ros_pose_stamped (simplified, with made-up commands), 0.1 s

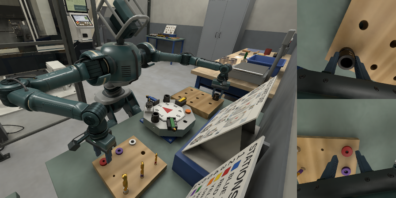R 350 -416 872, 0 0 -100, -99 -13 0, 47. L 570 421 873, 0 0 -100, -99 -12 0, 40. Base. Camera 687 -593 1350, -51 69 -51, 79 61 4
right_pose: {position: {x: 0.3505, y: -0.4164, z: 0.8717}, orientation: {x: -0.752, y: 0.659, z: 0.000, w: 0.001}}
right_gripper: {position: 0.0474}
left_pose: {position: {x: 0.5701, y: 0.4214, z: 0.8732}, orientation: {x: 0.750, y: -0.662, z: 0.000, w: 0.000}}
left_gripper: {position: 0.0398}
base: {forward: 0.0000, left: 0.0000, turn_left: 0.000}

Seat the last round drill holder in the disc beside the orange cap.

right_pose: {position: {x: 0.3504, y: -0.4164, z: 0.8717}, orientation: {x: -0.752, y: 0.659, z: 0.000, w: 0.001}}
left_pose: {position: {x: 0.5700, y: 0.4214, z: 0.8732}, orientation: {x: 0.750, y: -0.662, z: 0.000, w: 0.000}}
left_gripper: {position: 0.0299}
base: {forward: -0.0002, left: -0.0001, turn_left: 0.000}
